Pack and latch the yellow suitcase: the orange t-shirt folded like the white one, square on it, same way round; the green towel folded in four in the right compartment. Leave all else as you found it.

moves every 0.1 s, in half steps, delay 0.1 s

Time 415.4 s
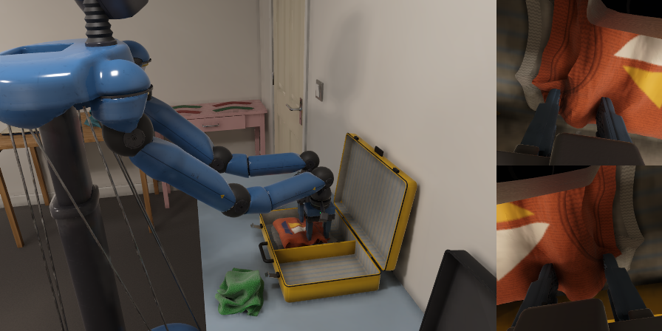C523 R556693537498600506599501516052e487631495 L552693566500600493401499484049e472630569

R515500502 L515500502
R515498502500500500505 L515500502500500498505
R511498501 L511498501
R507496502 L506498500
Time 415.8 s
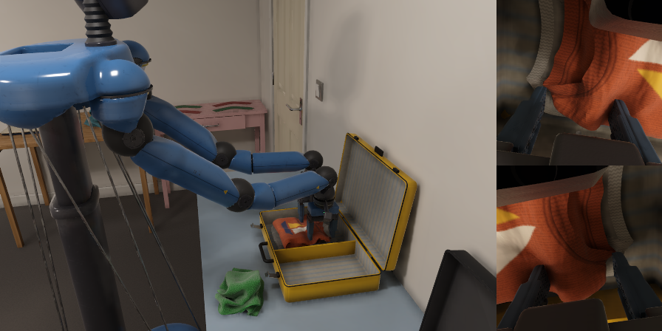C523 R559693537498600505599501516070e490627496 L555693566500600492401499484070e475626569

R504496501 L502496501
R500494500 L500494500
R500490500 L500490500
R500488500 L500488500
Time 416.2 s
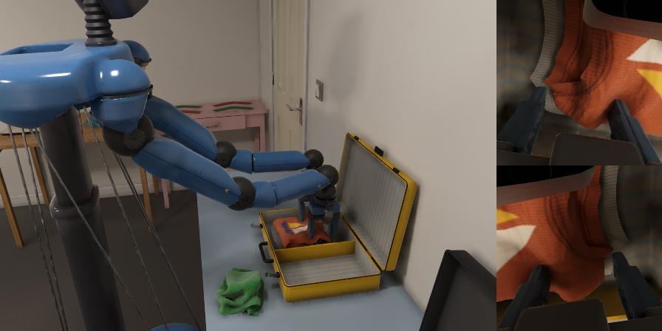C523 R560691537498600505599501516070e491626496 L556692566501600492401499484070e476625569

R500486500 L500486500
R500486500 L500486500
R500484500 L500484498
R500480500 L498480499
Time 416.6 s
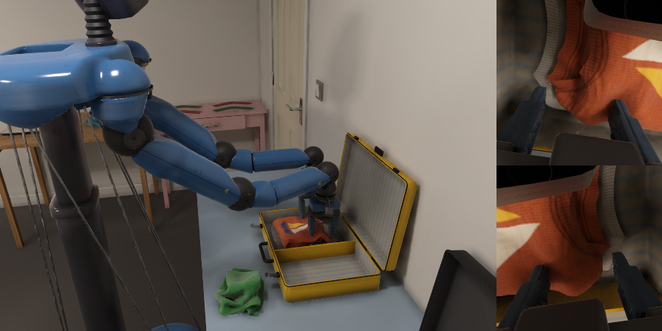C523 R560688537498600505599501516070e490626496 L556689566501600492401500484070e475626569

R498478500 L498478500
R498478499 L498478500
R500482500 L498482500
R500488500 L500488500
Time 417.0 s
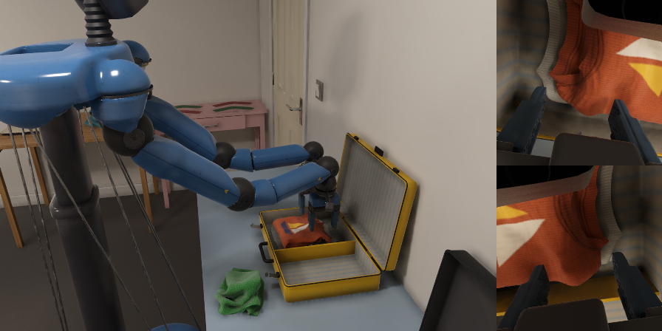C523 R560684537498600505599501516070e490627496 L556684566501600492401500484070e475626569

R500494500 L500494500
hold
hold
R487498497500500500497 L487500497500500500497
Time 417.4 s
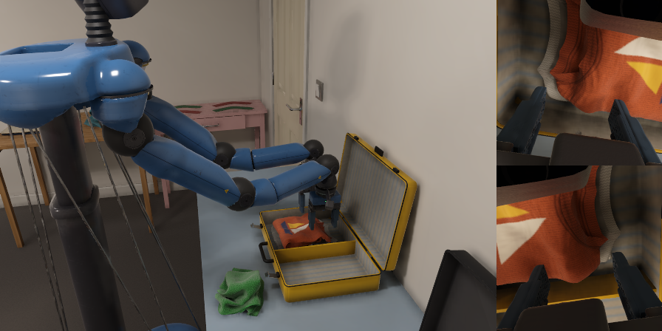C523 R560683537498600505599501516070e490626496 L556683566501600492401500484070e475626569

R472498495500500500494 L472498495
R457498494 L457498492
R449498493502500500496 L449498493
R444500490 L443498494
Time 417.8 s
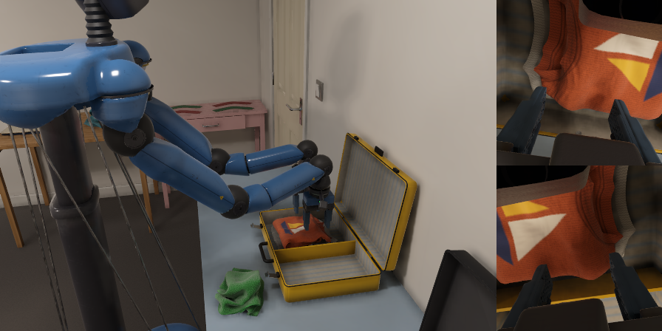C523 R553682536498600506599501516060e486632494 L549683565501600492401500484067e470632569

R446500489500500500496 L445498494502500501489
R446500491500500500500 L444498492
R446500491500500500496 L446498491500500500496
R446500491 L447500493
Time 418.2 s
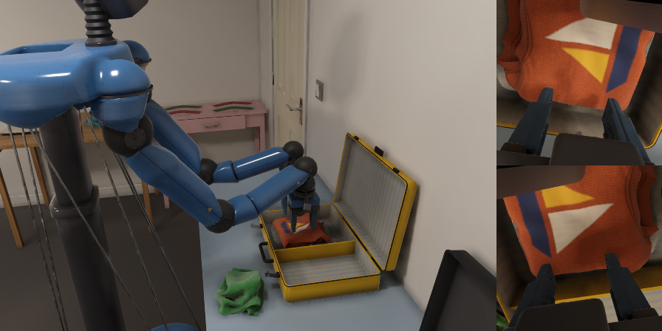C523 R541682534499600506599500516052e476641490 L536682563501600494401500484052e459641568

R449498493 L447498493
R459498494502500500500 L457498494
R472500495 L472500495
R485502498 L487500497
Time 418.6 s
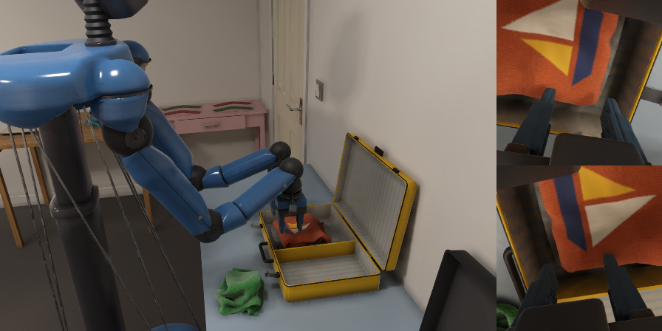C523 R531682532500600507599499516052e467646487 L526682562501600493401500484052e449647567

R496500499500500502497
R500500500500500502497
R502500500 L500500500
hold
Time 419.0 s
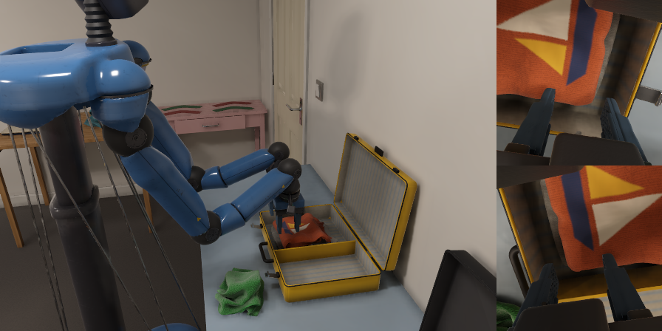C523 R529682532499600507599500516049e466647486 L525682562501600493401500484052e448647567

hold
hold
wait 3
R500500502 L500500500
hold
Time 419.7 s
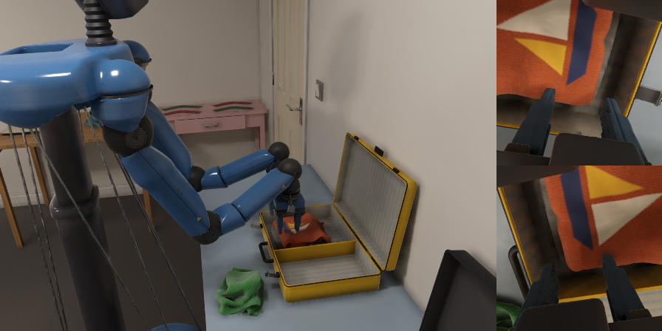C523 R530682532499600507599500516049e466647486 L525682562501600493401500484052e448647567

L500500500
hold
L500500500
R500500500500500498500 L500500500500502500497
R500504498499500496500 L498504500501502498500
R498510499500500494500 L496510501500500494496
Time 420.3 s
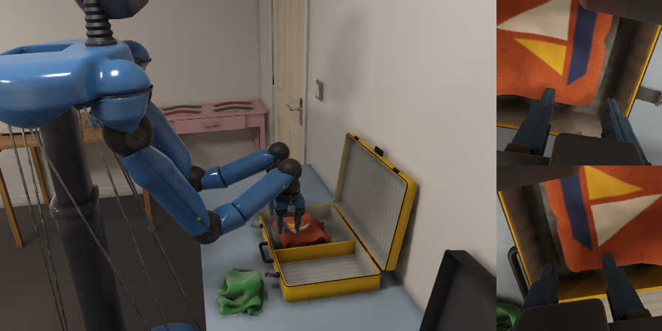C523 R530682532499600507599499516049e466647486 L525682562501600493401500484052e448647567

R495516497502500491500 L494516501502500491500
R495518497501500489497 L494518501501500489500
R496520499501500489500 L496522501501500487500
R498522500501500489500 L499522502501500487500
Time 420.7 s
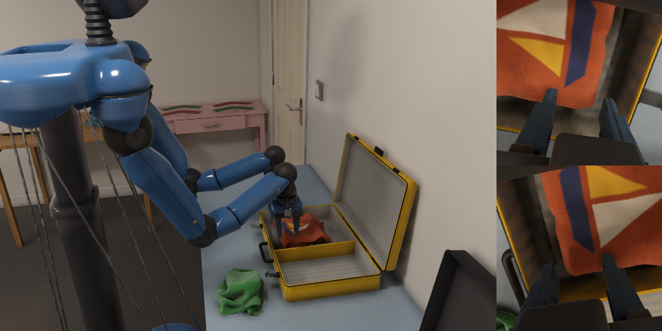C523 R529685532506600508599493516049e462649484 L524686562507600494401506485048e443650567

R500522500500500492500 L499522502
R500522500 L500522500501502498500
R500522500 L500522500
R500522498 L500522500
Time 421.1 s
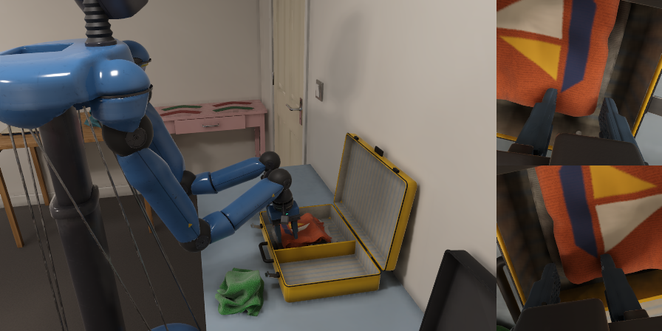C523 R529690532511599508598488516046e458651483 L524691562513599495402512485048e439651567

R500518498 L500516500
R500512500 L498510500
L498506500
hold
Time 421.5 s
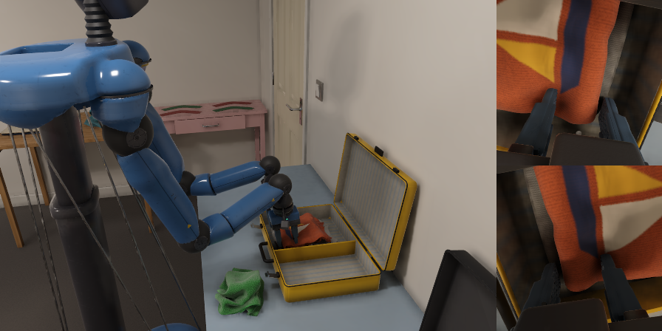C523 R529694532511599508598488516046e458651482 L524694562513599495402512486048e438652567

R500500500
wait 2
R502500501500500500494 L502500500500500500493
R504500501500500500489 L506500500500500500487
R506500500 L508500500
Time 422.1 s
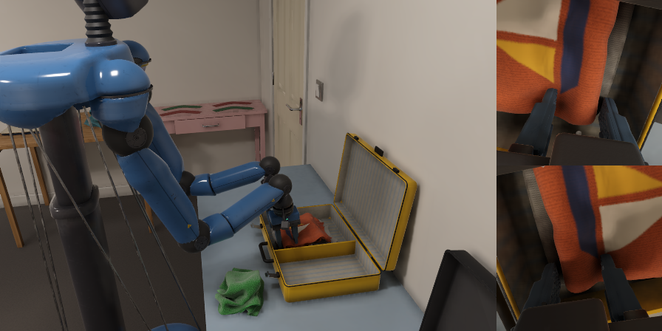C523 R529694532511599508598487516046e458651482 L524695562513599495402512486048e438652567

R506502500500500500483 L506500500500500500485
R506502500 L506500500
R506500500500500500490 L507500502500500500494
R507498502500500500494 L507500502
